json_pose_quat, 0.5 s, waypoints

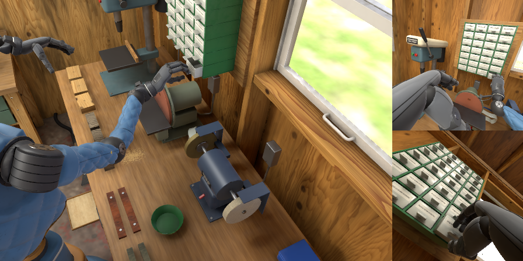R 729 -352 417, 69 -68 -26, 19 -19 96, 28, tips 17 25 124, 26 69 125, 6 69 124, -15 69 121. L 519 57 514, 5 -75 -66, -98 8 -16, 96, tips 17 13 122, 29 -106 124, 6 -107 125, -18 -107 121. Camera -296 -744 1239, 65 21 -73, 33 -94 3
{"right": {"position": [0.729, -0.352, 0.417], "rotation": [0.559, 0.734, 0.305, 0.234], "gripper": 0.028, "thumb": [0.017, 0.025, 0.124], "index": [0.026, 0.069, 0.125], "middle": [0.006, 0.069, 0.124], "ring": [-0.015, 0.069, 0.121]}, "left": {"position": [0.519, 0.057, 0.514], "rotation": [0.250, 0.592, -0.691, 0.331], "gripper": 0.096, "thumb": [0.017, 0.013, 0.122], "index": [0.029, -0.106, 0.124], "middle": [0.006, -0.107, 0.125], "ring": [-0.018, -0.107, 0.121]}}

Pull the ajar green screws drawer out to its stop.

{"right": {"position": [0.735, -0.359, 0.416], "rotation": [0.559, 0.734, 0.306, 0.234], "gripper": 0.025, "thumb": [0.017, 0.028, 0.124], "index": [0.025, 0.065, 0.125], "middle": [0.006, 0.067, 0.124], "ring": [-0.015, 0.066, 0.121]}, "left": {"rotation": [0.249, 0.591, -0.691, 0.332]}}
